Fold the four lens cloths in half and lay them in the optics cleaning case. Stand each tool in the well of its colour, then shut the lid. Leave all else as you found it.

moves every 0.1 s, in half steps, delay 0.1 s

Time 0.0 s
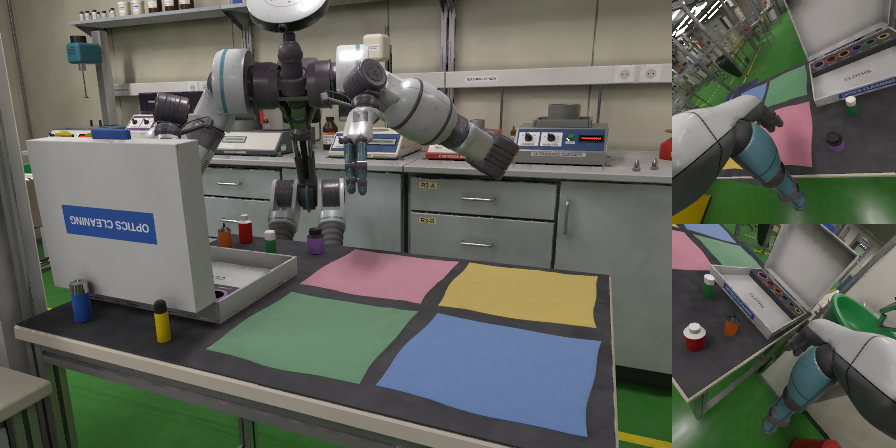C515 R395576584500600501494501400119t521486652i530630654m506630655e356607671 L511561558501600501506499600119t522514652i530370654m506370654e607556626

hold
R500496500 L500496500
R500486500e491482501 L500486500e491500501
R499472498e488466503 L500472500e488494503
R499460498e487454505 L500458500e488480503
R500452500e489448502 L500450500e488472503
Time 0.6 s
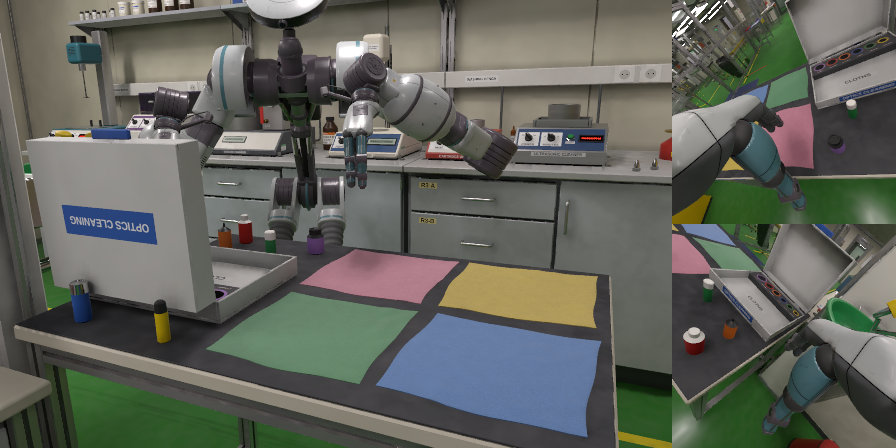C515 R395571584500600501494501400119t521486652i530630654m506630655e355604670 L511556558500600500506500600119t522514652i530370654m506370654e606555626

R500440500497500499500e488444495 L500442500497500499500e487466498
R499442498e490448494 L499444498e490464499
R498446497e492450495 L498452501e491464501
R498442492m499511497e494448494 L500458500e494462506
R497436488e493444492 L502460499e496462509
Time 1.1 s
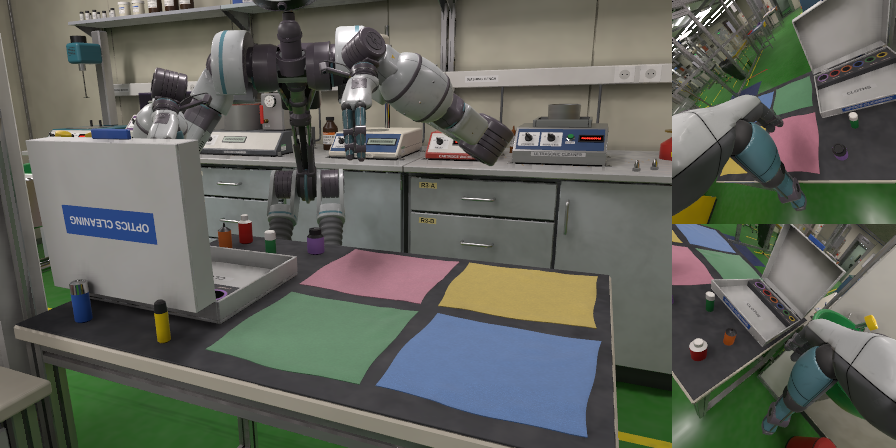C515 R395560586501600502494502400115t521486652i530630654m507615658e352590672 L510541558501600499506501600119t522514652i530370654m506370654e603546626

R498432485m499520495e493442492 L503458498e494458510
R496430481m498527494e491440493 L501458497e495458512
R498450485m498526494e492444502 L499460494500500500500e495458512
R497456488498500501500m498530493e493446509 L499458494e495456512
R498460492m499527492e495448512 L499458498e494456513
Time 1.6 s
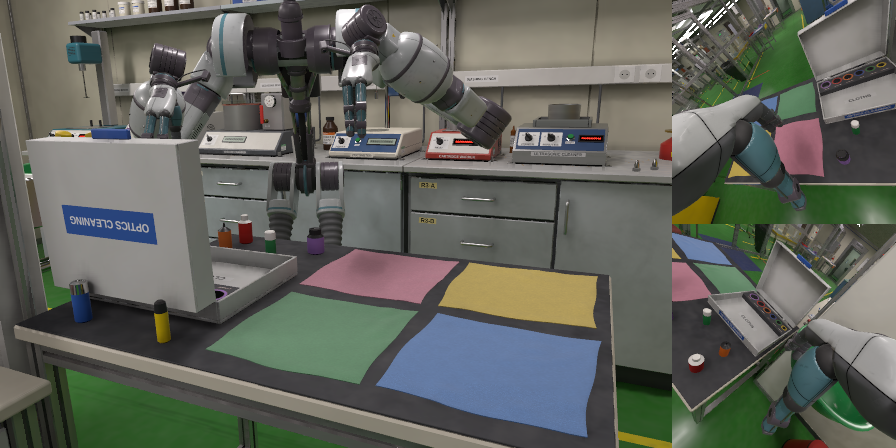C515 R395544584500600499493499400119t521486652i530630654m505623655e351576671 L511529558500600499506501600119t522514652i530370654m506370654e601535628

R500460496m500524493e496448514 L500458500e493458516
R500462500m501498502e497448518 L500458500e494458517
R501464502m501486506e497448523 L499464503e493460520
R501470502m501485505e496450525 L499472503e492462526
R499482503502500499500e498454532 L500484500502500499500e491468528
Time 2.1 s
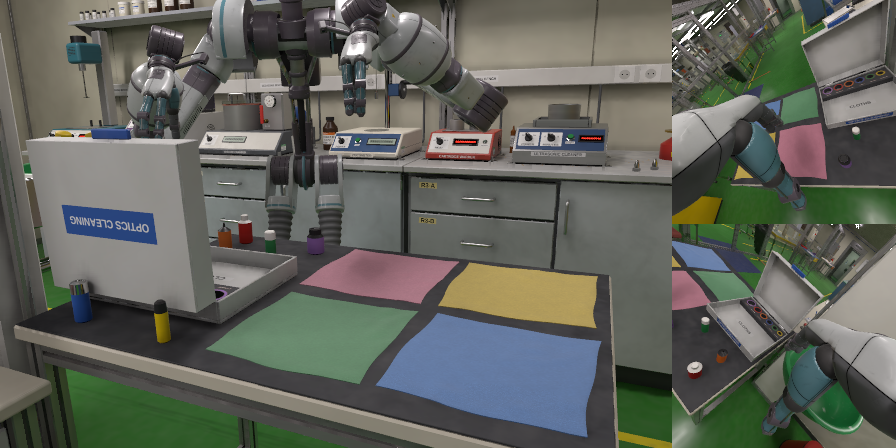C515 R395533584500600499493499400119t521486652i530630654m505636653e350561675 L511518558500600499506501600119t522514652i530370654m506370654e599523632

R499498503m500497501e496472525 L500500500e491488519
R501508502503500501500e495490512 L500510500503500501500e492506510
hold
Rm500499500
hold
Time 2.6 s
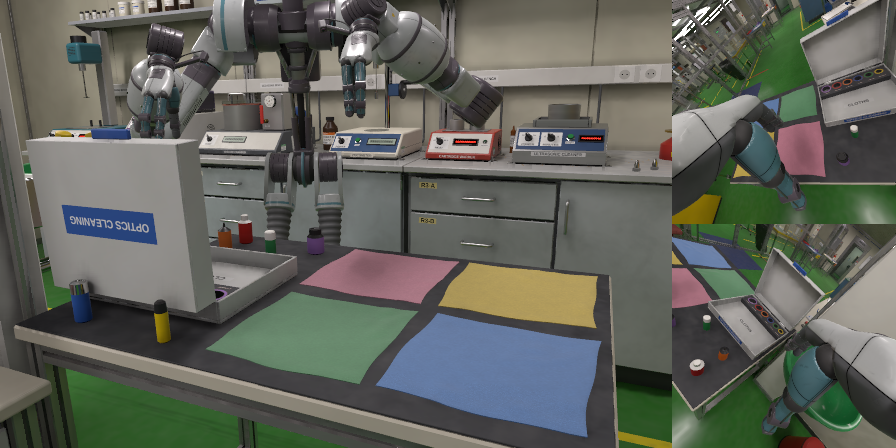C515 R395534584500600501493501400119t521486652i530630654m506631655e349555680 L511519558500600501506499600119t522514652i530370654m506370654e597521637

hold
hold
B501502499
B503505498
B504509496
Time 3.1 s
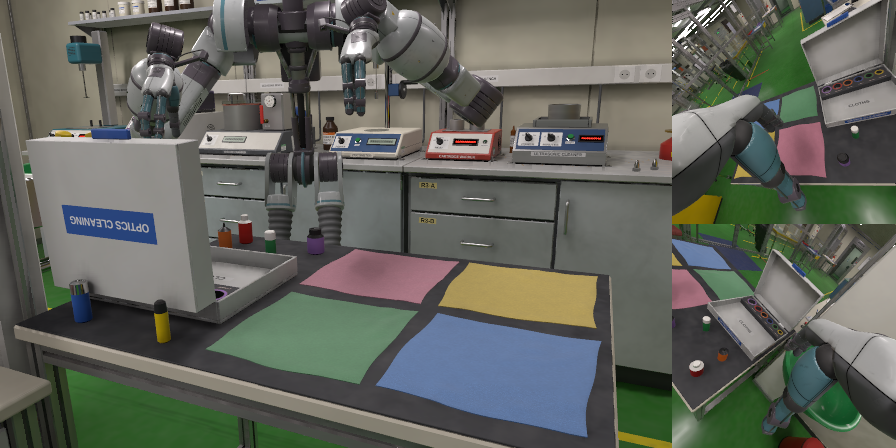C515 R395533584500600501493501400119t521486652i530630654m506630654e349555680 L511518558500600501507499600119t522514652i530370654m506370654e597521636

B505511495
B506514494
B508517493
B509519491
B510521490
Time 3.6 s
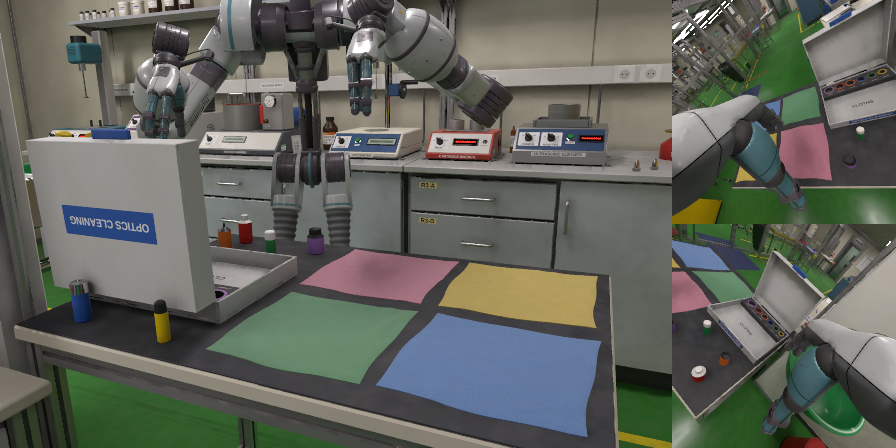C515 R399533582500600501491501400119t521486652i530630654m506630654e355555679 L514518553501600501509499600119t522514652i530370654m506370654e602521630

B511524490
B513526489
B514528487
B515531486
B515533486
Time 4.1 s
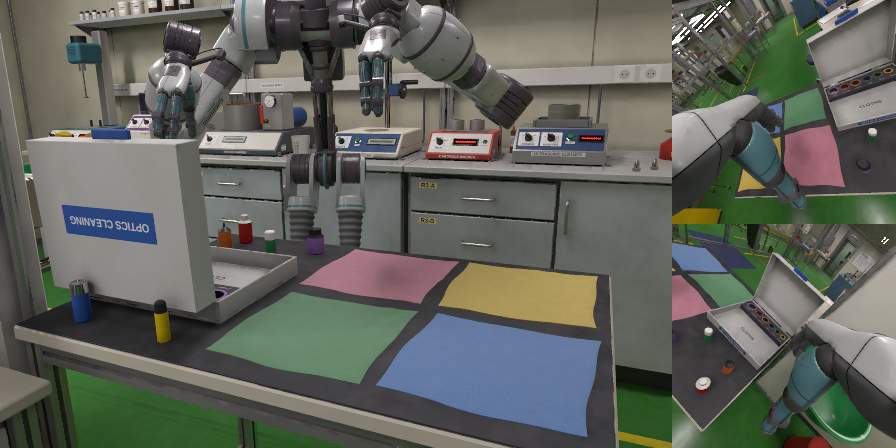C515 R407533577500600501486501401119t521486652i530630654m506630654e366555676 L520518544501600501513499599119t522514652i530370654m506370654e611520618

B516534485
B517535484
B518536484
R499500498 B518537484
B519538483
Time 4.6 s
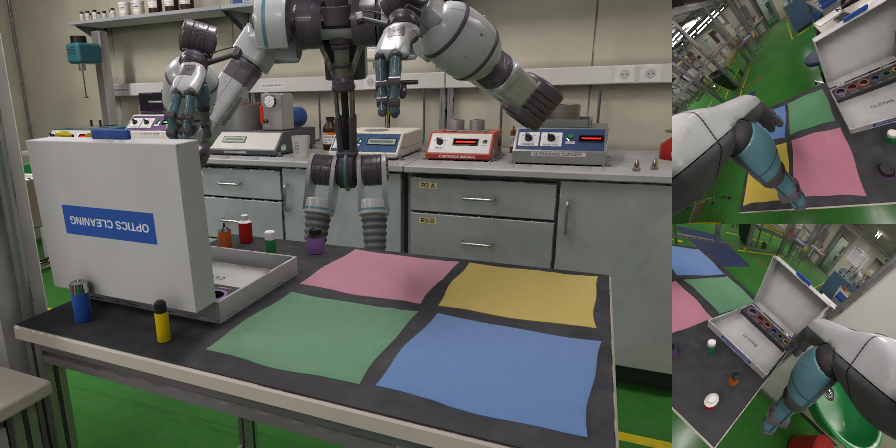C515 R417533571500600501481501402119t521486652i530630654m506630654e382555672 L529518530501600501519499598119t522514652i530370654m506370654e623520599

B519539482
B519540482
B519540482
B519540482
B519540482
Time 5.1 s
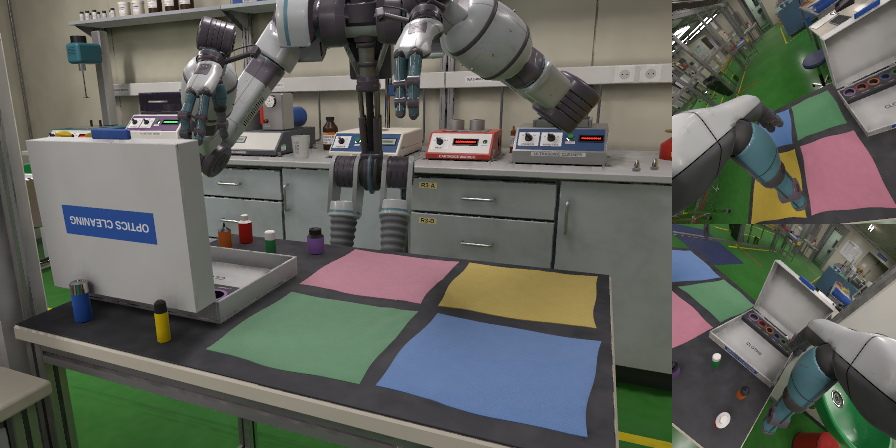C515 R428533562500600501474501403119t521486652i530630654m506630654e400555666 L537518515500600501525499597119t522514652i530370654m506370654e635520577

B519539483
B519538483
B519538483
B518537483
B517536484
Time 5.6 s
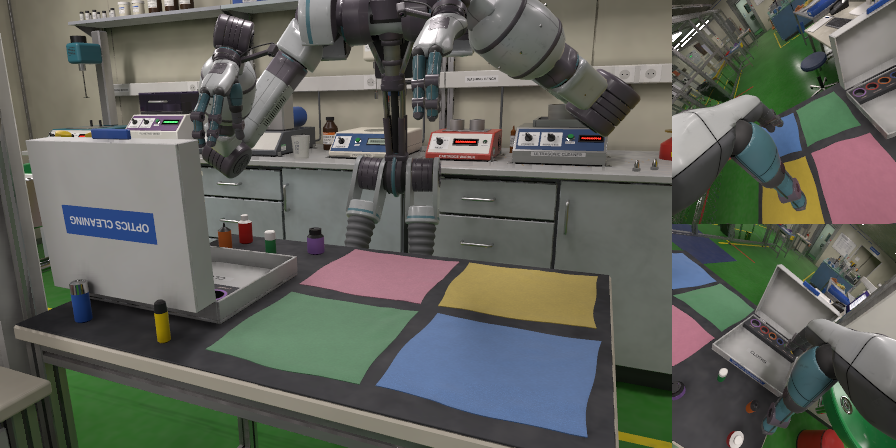C515 R438533553500600501468501405119t521486652i530630654m506630654e417555658 L543518499501600500532499595119t522514652i530370654m506370654e646520555

B517535485
B516533486
B515531486
B514529487
B513527488
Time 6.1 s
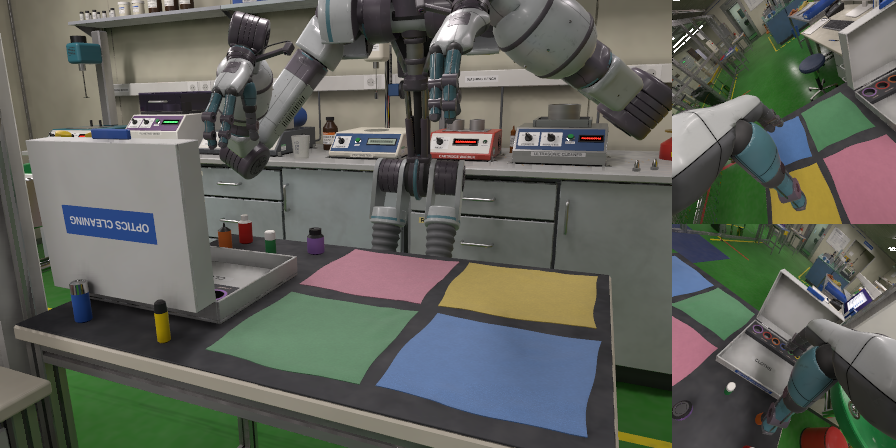C515 R446533545500600501463501407119t521486652i530630654m506630654e431555651 L549518485500600501537499593119t522514652i530370654m506370654e654520535

B512525489
B511523490
B510521491
B508518492
B507515493
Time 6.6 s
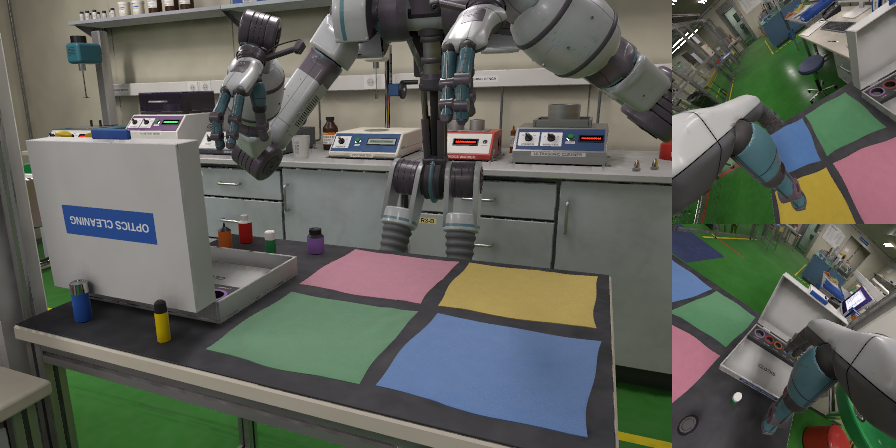C515 R451533540500600501460501409119t521486652i530630654m506630654e441555645 L552518476501600501540499592119t522514652i530370654m506370654e660520520

B506512494
B504509496
B503507497
hold
hold
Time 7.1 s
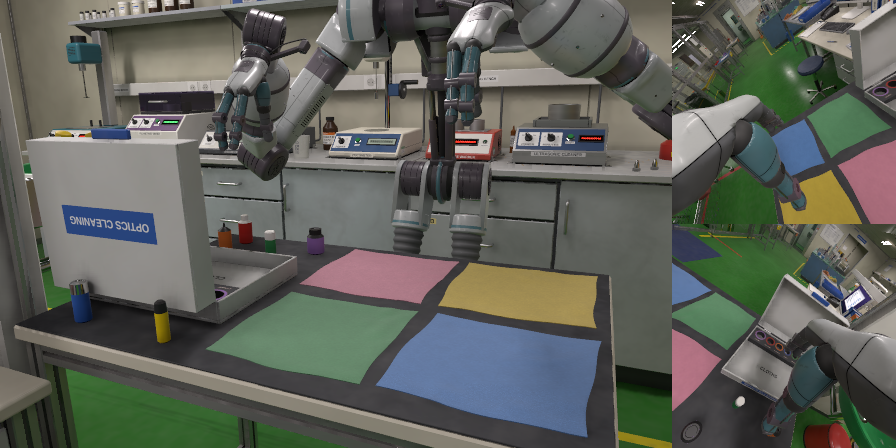C515 R454533537500600501458501409119t521486652i530630654m506630654e446555642 L553518471501600501542499591119t522514652i530370654m506370654e662520513

hold
hold
hold
hold
R508504498t500502501i500498501m500497500 L499508503t500499500i500501500m500501500
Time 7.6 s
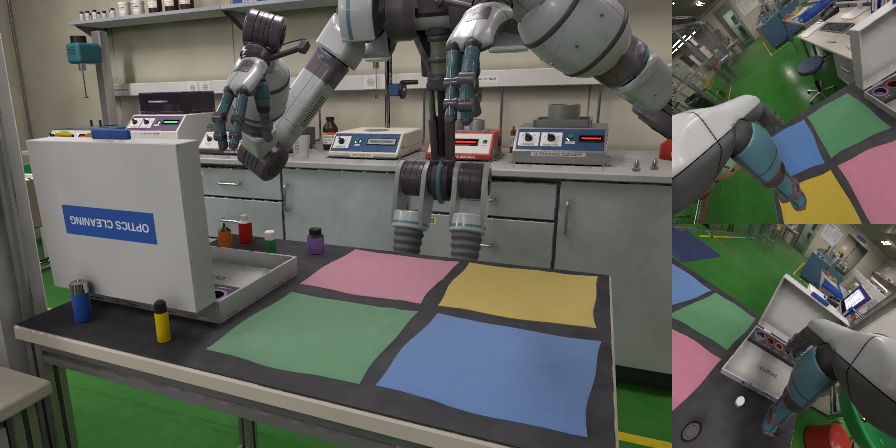C515 R454533537500600501458501409119t521486652i530630654m506630654e446555642 L553518471501600500542499591119t522514652i530370654m506370654e662520513

R516510495t500505501m500498500 L497518511t500496501i500504501m500504500
R530520492t500504501i500496501m500495500 L493534520t500496501i500504501m500505500
R541528487t500504501i500496501m500498500 L492548526t500493502i500504501m500501500
R553538483t500511503i500491502m500495501 L492562533t500486503i500509502m500502501
R559542481t500502500i500498500m500498500 L489570537t500496500i500503500m500503500
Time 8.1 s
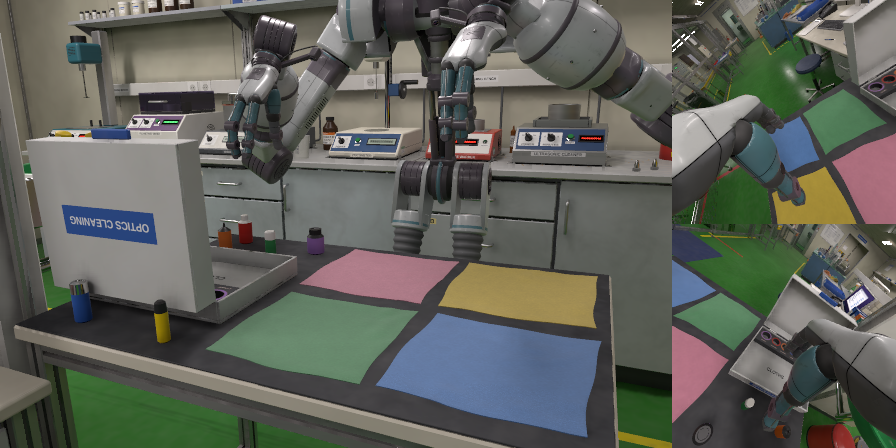C515 R461538535500600501458501409114t522491653i530624655m506626654e449557642 L551527475501600500542499591112t522507654i530376655m506373655e663524516

R565548480t500502499i500498499m500495500 L488580542t500499499i500503499m500505500
R569552480i500500499 L487584545t500502499
R569554480t500502499i500497499m500495500 L485588546t499498500i500503500m500505500
R567556479498500501500t500505500i500496500m500495500 L485586546499502503500t499497500i500505500m500505500
R562556482t500506500i500496500m500495500 L488584542i500505500m500505500e513530538
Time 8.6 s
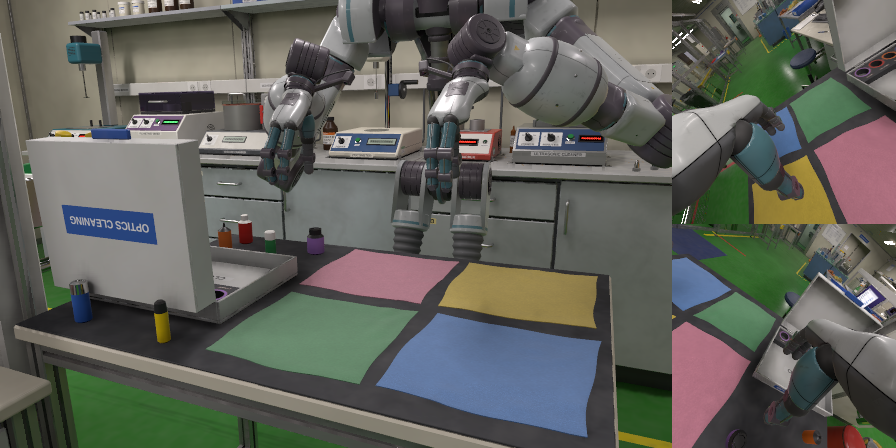C515 R479552529500600501458501409102t522497653i530618655m506619655e459563640 L548549487501600500542499591101t521502654i530382655m506380655e665534525

R556554485t500506500i500495500m500495500 L490580538t500498500i500504500m500505500e510526533
R546550487499500498500t500505500i500495500m500495500 L492570533t500498500i500504500m500505500e507524531
R534550491t500505500i500495500m500495500 L491564528t500496500i500505500m500505500e504522530
R525546495t499504500i500495500m500495500 L492554521t500498500i500505500m500505500
R520548498t500506500m500498500 L495552519t500497500i500504500m500505500
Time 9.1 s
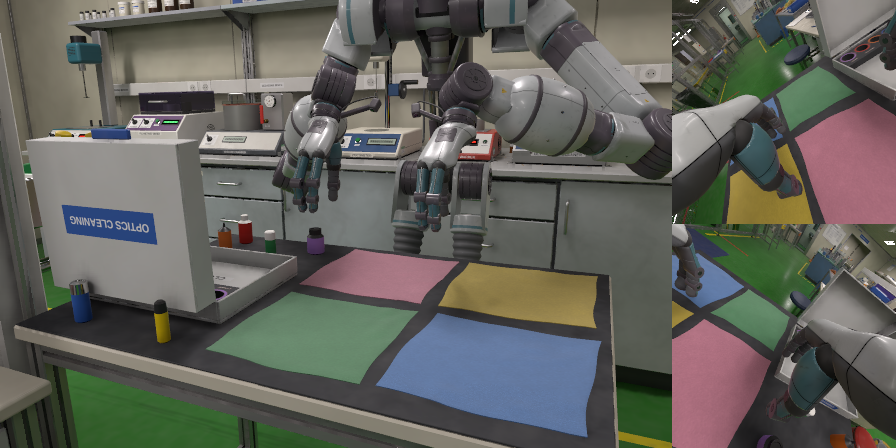C515 R491566526500600500457500410085t522505653i530611655m506611655e468569642 L545568496500600500543500590088t521497654i530390655m506388655e668541534

R515550498t500501500i500499500m500499500 L497550518i500504500m500505500
R515552498t500503500i500497500m500496500 L498548515t500496500i500504500m500505500
R513554499t500504500i500495500m500495500 L496548514t500494499i500504500m500505500
R511550498t500505500i500495500m500495500 L496546514t500491499i500504500m500505500
R511550498t500505500i500495500m500495500 L496544514t500501500i500502500m500501500
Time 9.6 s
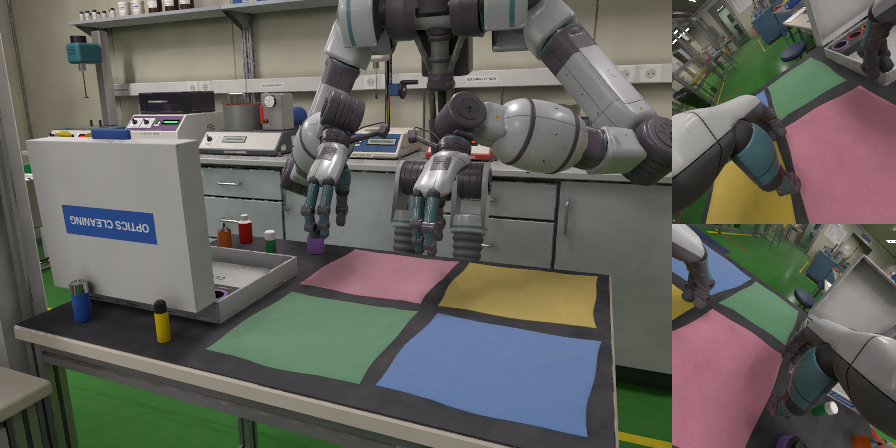C515 R495578525500600500457500409076t522510653i530606655m506606655e473571648 L544580500500600500543500590077t521492654i530396655m506395655e669546541

R511546498t500505500m500498500 L496540514t500494500i500508499m500505499e503508512
R509540499t500513499i500492499m500496499 L497534511t500497500i500503500m500503500
R507534500t500501500i500498500m500497500 L500526507t500494500i500504500m500505500
R504524500t500501500i500496500m500495500 L499518505t500496500i500502500m500504500
R502514499i500500501m500499500e498498504 L499512503t500496500
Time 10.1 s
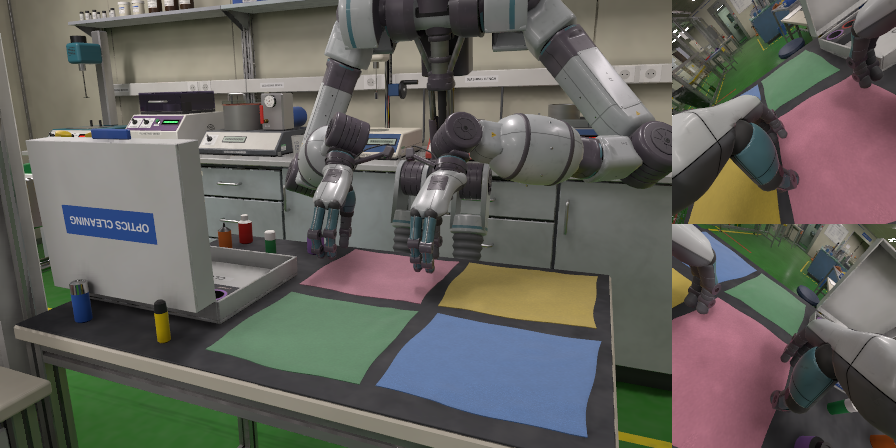C515 R498591525500600500457500409059t522520653i530598654m506600654e476572653 L544591503500600500543500590062t521485653i530402654m506402654e669549544

R502506499t500506500i500496500m500499500e496498500 L498506501t500496500
Rt500501500i500499500m500499500 Lt500496500i500503500m500501500
Rt500503500i500497500m500498500 Lt501491499i500507500m500503500
Rt500498500i501500500m500498500 Lt500501500i500500501m499500500
Rt500499500 Lt500501500i500497500m500499500
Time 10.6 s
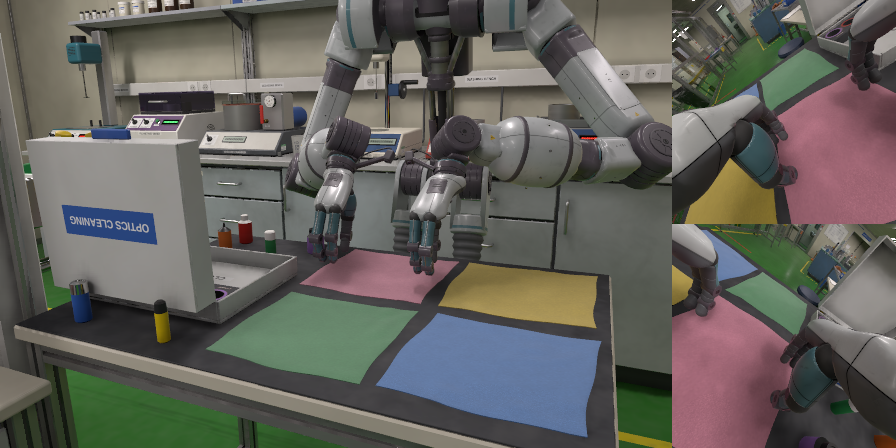C515 R498592525500600500457500409054t522522653i530595655m506597654e476572653 L543592504500600500543500590049t522477653i529408654m506405654e669549545

R499506503i500501500 L499506498
R500514504 L498514497t500501500
R503518505 L498518497
R503518505 L499518494
R502514503 L500514496
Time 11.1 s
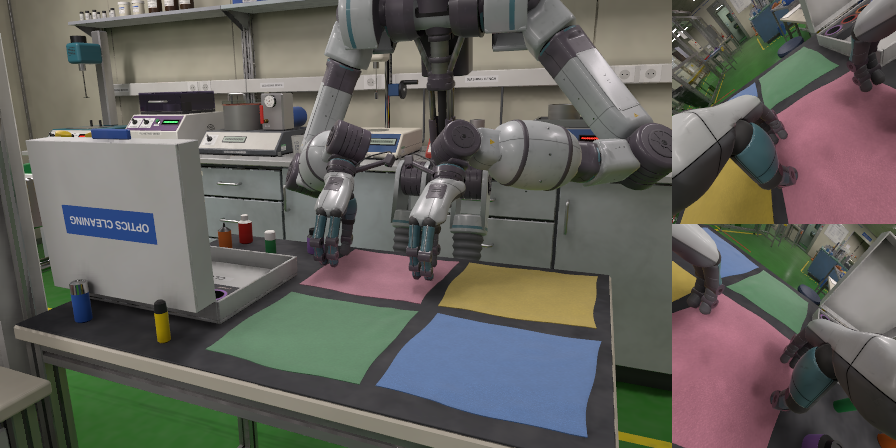C515 R499594526500600500458500409055t522520653i530596655m506596654e476572655 L543594503500600500543500590055t521480653i529404654m506404654e668550546

R501510502 L499510498
R500506500 L499506498
R500506500 L499506498
R500504500 L500504500
R500504500 L500504500
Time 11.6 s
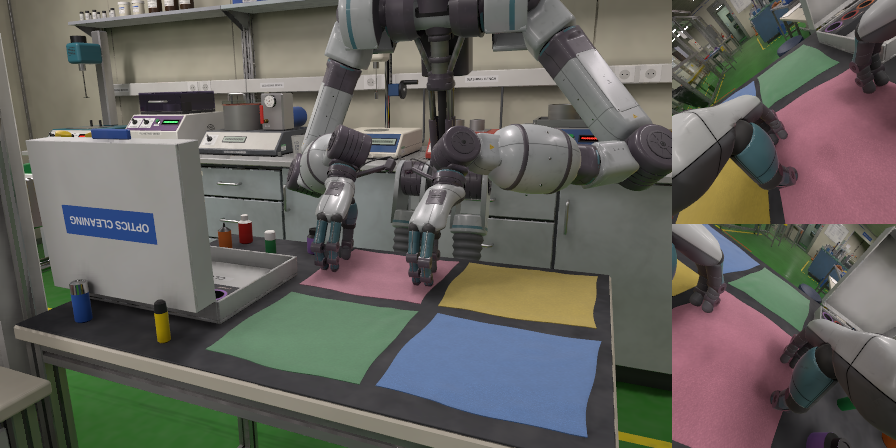C515 R499597526500600500457500409055t522520653i530596655m506596654e477572656 L543597502500600500543500590056t521480653i529404654m506404654e668550546

hold
hold
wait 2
R498502501498500501500 L500504500498500501500m499500500
R498504501m500499500 L501504502496500500500
R500506500497500502500 L501504502496500500500
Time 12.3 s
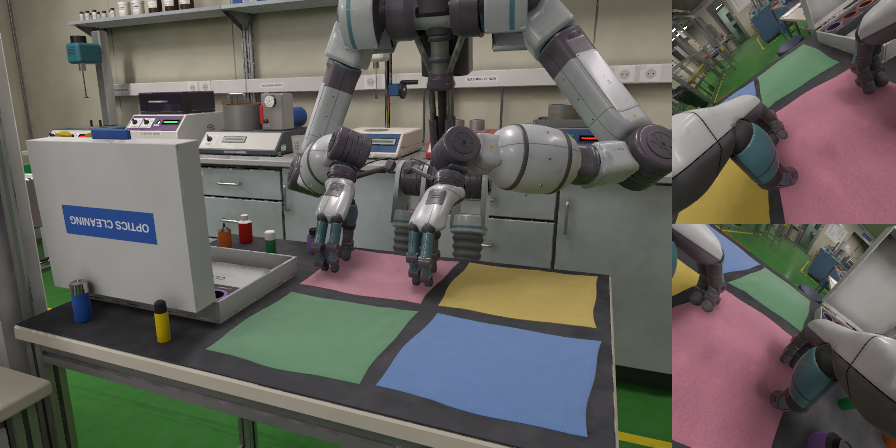C515 R499597526500600500458499409055t522520653i530596655m506596654e477572657 L543597502500600500543500590056t521480653i529404654m506404654e668550546

R500506500 L500506500497500502500
R500508500
R500508500498500501500 Lm501500500
Rt499499501
Lt501501501
hold
Rt499501500i500498500m500499500 Lt501499500i500501500m500501500
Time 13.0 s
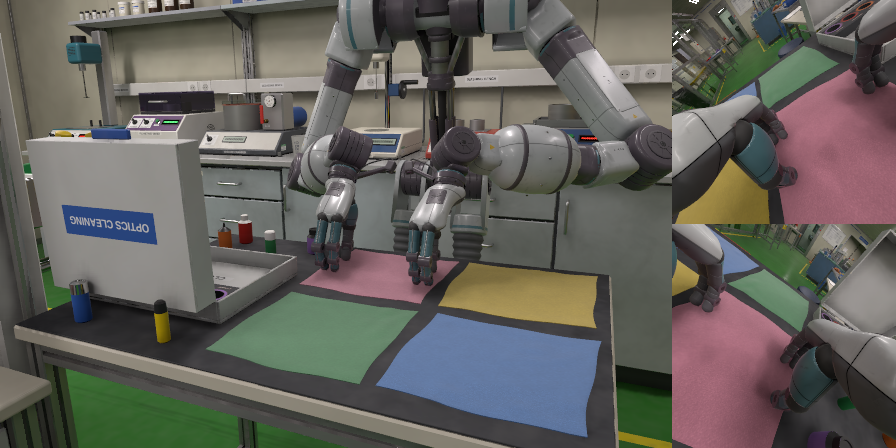C515 R499597526499600498458498409054t522521653i530596655m506595654e477572658 L543597503499600499543501590055t521479653i529404654m506404654e669550547

Rt500502500 Lt500498500
Rt500507499i500496500m500498500 Lt501493499i500504500m500502500
Rt501511498i500493499m500497499 Lt500499500i500502500
Rt500501500i500501500m500499500 Lt501494500i500503500
Rt500499500i500502500 Lt500499500i500499500
Rt500501501i500501501m500500501 Lt501496500i500502500m500501500
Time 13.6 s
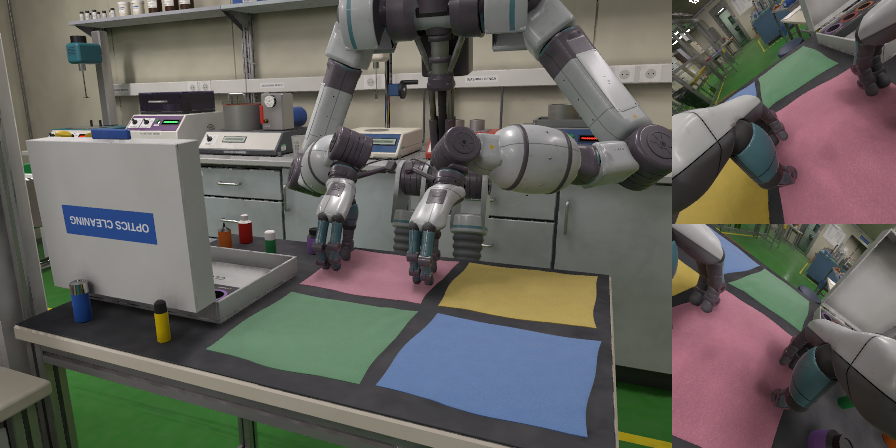C515 R499597527499600499458498409047t522524653i530590654m506593654e477573658 L543597503499600499543501590051t521478653i529407654m506406654e669551547

R498506497t500502500i500498500 Lt501500500i500501500
Rt500508499i500495499m500498499 L501506497t501498500i501500500m499500500
Rt501514498i500492498m500496499 Lt501490499i500504500m500502500
Ri500493499 Lt501483498i500509499m500505499
Rt500499501i500504501m500500501 Lt502480497i500510498m500506499
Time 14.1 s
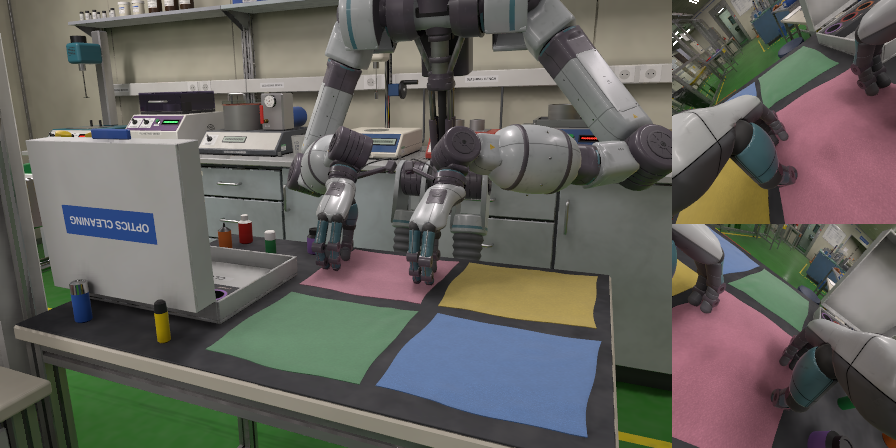C515 R499597527499600498458498409043t522526653i530587654m506591654e477572658 L543597503499600499543501590050t521478653i530409654m506407654e669550547

Rt499493501 Lt501500500i500499500m500499500
Rt499492501 Lt499509501i500493501m500498501
Rt499492501 Lt499512502
Rt499492501 Lt499512502i500496501
Rt499499501i500499500m500499500 Lt499505501
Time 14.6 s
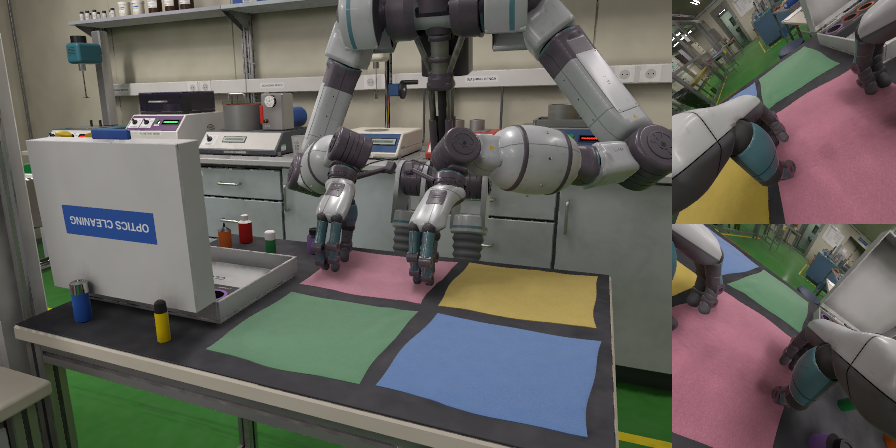C515 R499597526499600498457498410043t522528653i530591655m506591655e477572658 L543597502499600498543502590039t522469652i530410654m506409654e669550547

Rt500503500i500497500m500498500 Lt500499500i500502500m500501500
Rt500507499i500494499m500497499 Lt500495499i500505499m500502499
Rt499498500i500499500m500499500 Lt500494499i500506499m500502499
Rt500499500i500499500m500498500 Lt501488498i500509498m500505499
Rt500501500i500499500m500499500 Lt501483496i500510498m500506499
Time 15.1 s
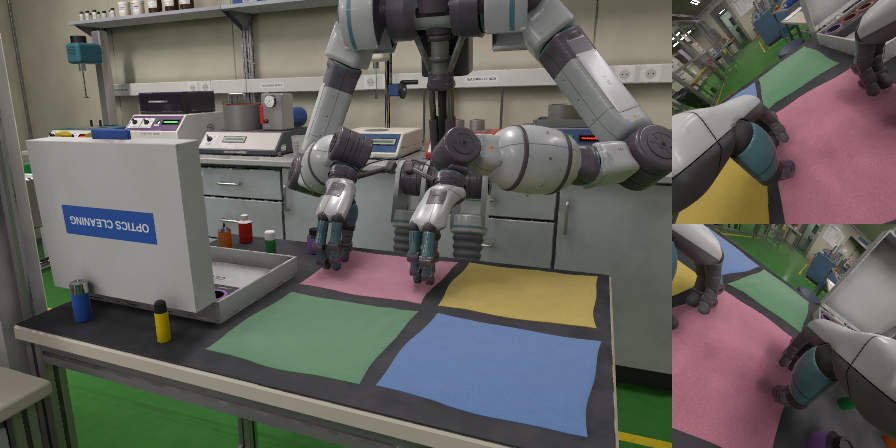C515 R499597526499600498458498409037t522530653i530587654m506588654e477573658 L543597503499600498543502590035t522468652i530413654m506411654e669551547

Rt500508499i500495499m500497499 Lt502481495i500511498m500507499
Rt501517497i500489498m500495499 Lt501487496i500508498m500506499
Rt502525494i500486497m500493498 Lt500496500i500504500m500504500
Rt502519495m500493499 Lt499504503i500499501
Rt499487503i500508502m500502501 Lt499507504i500497502m500500501
